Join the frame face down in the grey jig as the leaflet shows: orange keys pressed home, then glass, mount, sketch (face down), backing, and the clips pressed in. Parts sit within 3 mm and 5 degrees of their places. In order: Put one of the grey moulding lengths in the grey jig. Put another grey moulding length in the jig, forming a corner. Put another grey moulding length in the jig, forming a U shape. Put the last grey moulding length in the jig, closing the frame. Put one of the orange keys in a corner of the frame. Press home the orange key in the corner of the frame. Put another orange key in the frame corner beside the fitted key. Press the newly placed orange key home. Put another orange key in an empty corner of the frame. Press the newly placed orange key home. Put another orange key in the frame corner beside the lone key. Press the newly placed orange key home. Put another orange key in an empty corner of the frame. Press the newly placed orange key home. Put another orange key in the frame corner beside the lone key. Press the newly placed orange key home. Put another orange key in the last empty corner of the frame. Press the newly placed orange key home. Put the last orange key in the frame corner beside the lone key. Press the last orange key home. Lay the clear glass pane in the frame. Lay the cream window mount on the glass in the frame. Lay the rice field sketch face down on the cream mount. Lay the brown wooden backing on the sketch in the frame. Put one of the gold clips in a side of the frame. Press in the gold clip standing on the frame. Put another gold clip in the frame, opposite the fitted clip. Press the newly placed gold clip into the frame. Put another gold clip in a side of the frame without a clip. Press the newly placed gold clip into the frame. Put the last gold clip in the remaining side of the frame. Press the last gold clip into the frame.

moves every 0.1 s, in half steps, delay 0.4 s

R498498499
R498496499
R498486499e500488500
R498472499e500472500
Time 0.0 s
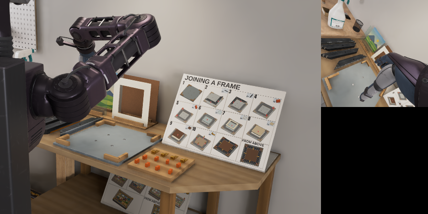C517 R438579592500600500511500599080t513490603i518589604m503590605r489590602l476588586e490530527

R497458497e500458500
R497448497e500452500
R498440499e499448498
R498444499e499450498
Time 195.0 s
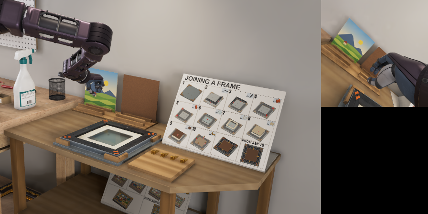C517 R438606645520592534547461579015t513525604i520553605m505554605r492534556l482533550e452541561

R478450621e454490591
R477452619503500497500e447488589
R481458612e443490582
R493476596e443496569
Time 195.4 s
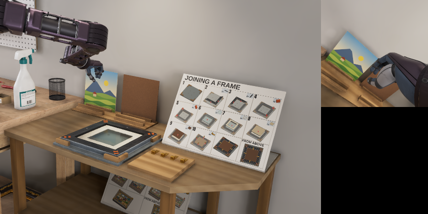C517 R434597669521591535547459578016t513525604i520554605m505554605r492534556l482533550e446542578

R507496579502500499500
R521514563
R524524547
R518520526
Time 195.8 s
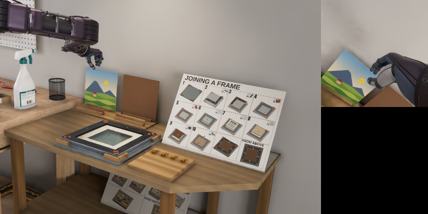C517 R431588693521591536547458578016t513525604i520554605m505554605r492534556l482533550e436540596

hold
R501502498
hold
hold
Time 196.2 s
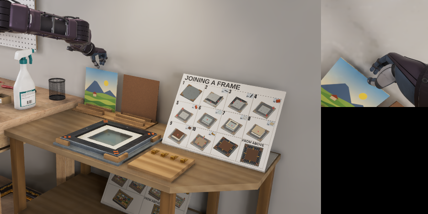C517 R434591705521591536547458578016t513525604i520554605m505554605r492534556l482533551e426542606

hold
hold
hold
R497498497
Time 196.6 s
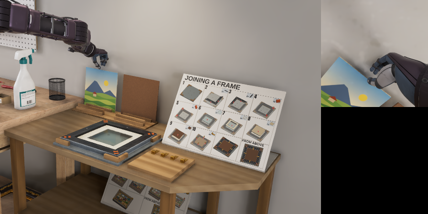C517 R435591706521591536547458578016t513525604i520554605m505553605r492534556l482533551e424543607

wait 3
R496508495500498500500
R498518494
R498524494
R497522497
R495520497
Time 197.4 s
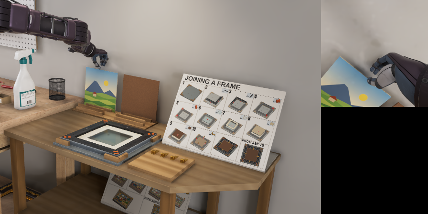C517 R435592705522591536547458578016t513525604i520554605m505553605r492534556l482533551e424543606

R498516499
R498508499
hold
hold
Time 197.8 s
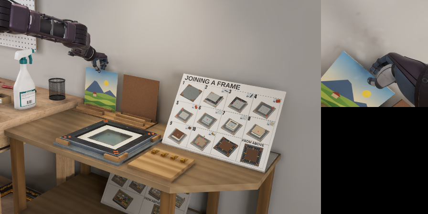C517 R435596705521591536546458578016t513525604i520554605m505553605r492534556l482533551e424545606

hold
hold
hold
R499496498
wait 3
R496498495493500504500t500504500i500496500m500495500
